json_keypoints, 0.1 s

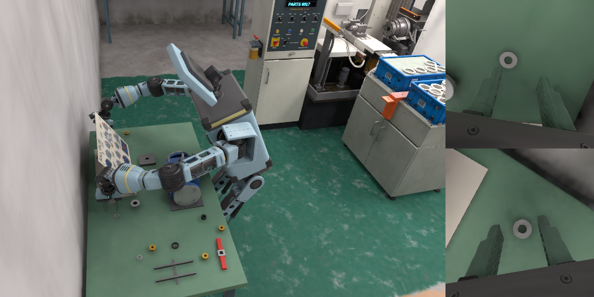R 679 -370 33, 29 28 -92, 70 -71 0, 41. L 636 237 56, 1 0 -100, 100 -8 1, 41. Base. Camera 525 1415 1357, -26 -73 -63, -96 27 8
{"right": {"points": [645.1, -403.4, 143.3, 657.7, -348.2, 33.1, 701.0, -391.9, 33.4]}, "left": {"points": [634.8, 237.0, 176.4, 666.3, 234.3, 56.6, 605.0, 239.5, 56.1]}, "base": [0.0, 0.0, 0.000]}

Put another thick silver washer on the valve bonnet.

{"right": {"points": [645.9, -403.3, 126.3, 658.7, -348.2, 16.1, 702.0, -391.9, 16.4]}, "left": {"points": [626.7, 238.9, 175.4, 657.6, 231.9, 55.6, 597.6, 245.6, 55.1]}}
